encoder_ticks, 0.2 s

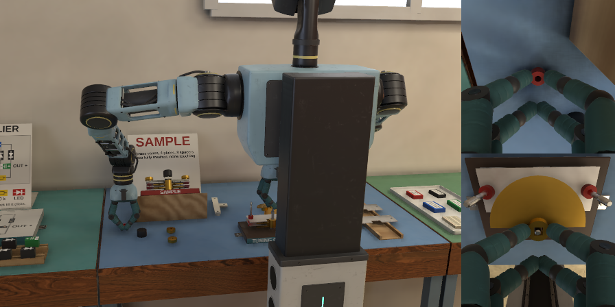R joints 65 19 -98 120 -114 87 13, 244 5 103, -9 0 -100, 0 -100 0, 15, tips 19 -15 130, 19 16 131, -19 5 127, -19 -5 127. L joints 69 79 -108 94 -97 57 -72, 358 452 17, -9 0 -100, 0 -100 0, 10, tips 19 13 131, 19 -13 131, -19 -7 128, -19 5 128. Torso joints 757. Base. Camera -1187 435 666, 95 -19 -26, -19 -98 2
2782,2260,928,3415,749,3040,2201,15,19,-15,130,19,16,131,-19,5,127,-19,-5,127,2832,2946,823,3118,949,2693,1227,10,19,13,131,19,-13,131,-19,-7,128,-19,5,128,757,0,0,2048

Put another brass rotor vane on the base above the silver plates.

2772,2257,915,3402,732,3026,2197,0,19,6,119,19,-18,112,-19,-15,113,-19,16,114,2830,2944,822,3115,952,2693,1225,0,19,6,128,19,0,126,-19,-3,126,-19,0,126,757,0,0,2048
